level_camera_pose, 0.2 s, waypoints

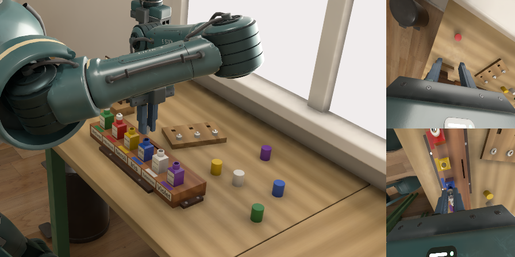R -62 580 1031, 1 100 0, 78 -1 62, 13. L -85 533 1421, 0 100 0, 78 0 -62, 40. Base. Camera 699, 4 49 87, 100 -7 0
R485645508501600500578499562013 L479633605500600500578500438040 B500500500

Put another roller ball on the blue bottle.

R484646507500600500578500562000 B499500500
